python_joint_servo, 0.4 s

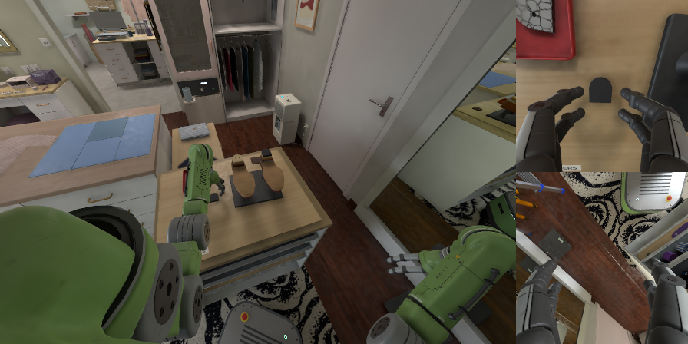R joints 33 -9 55 72 105 164 -18, 423 -420 99, 0 0 -100, 0 100 0, 126, tips 18 -74 147, 18 74 147, -18 74 147, -18 -74 147. L joints 26 1 64 36 135 126 -125, 509 410 61, 0 0 -100, 59 -81 0, 52, tips 19 34 146, 18 -34 147, -18 -34 147, -18 34 147. Torso joints 763. Base. Head 20 47. Camera 109 27 756, 64 23 -73, 34 -94 0
right.servo_j([0.581, -0.152, 0.960, 1.254, 1.840, 2.869, -0.313])
right.gripper.move(0.126)
right.move_thumb(0.018, -0.074, 0.147)
right.move_index(0.018, 0.074, 0.147)
right.move_middle(-0.018, 0.074, 0.147)
right.move_ring(-0.018, -0.074, 0.147)
left.servo_j([0.462, 0.018, 1.119, 0.630, 2.363, 2.207, -2.186])
left.gripper.move(0.052)
left.move_thumb(0.019, 0.034, 0.146)
left.move_index(0.018, -0.034, 0.147)
left.move_middle(-0.018, -0.034, 0.147)
left.move_ring(-0.018, 0.034, 0.147)
torso.move(0.763)
base.move(0.000, 0.000, 0.000)
head.move(0.348, 0.819)

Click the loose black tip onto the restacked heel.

left.servo_j([0.466, 0.011, 1.077, 0.651, 2.397, 2.153, -2.155])
left.move_index(0.018, -0.035, 0.147)
left.move_middle(-0.018, -0.035, 0.147)
left.move_ring(-0.018, 0.035, 0.147)
